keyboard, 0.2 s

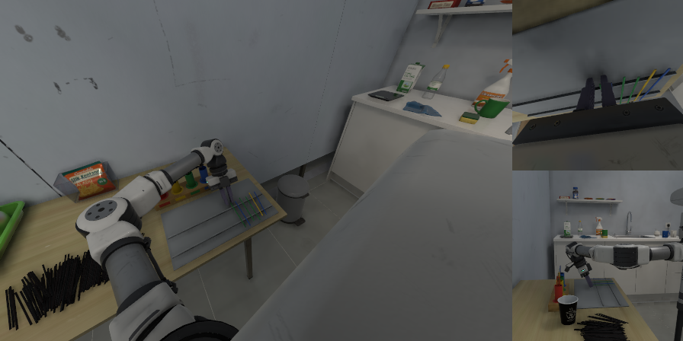R -113 546 460, 23 90 -36, 85 -1 52, 13. Base. Camera 566, 0 64 77, 100 0 0

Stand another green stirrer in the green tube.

> x13
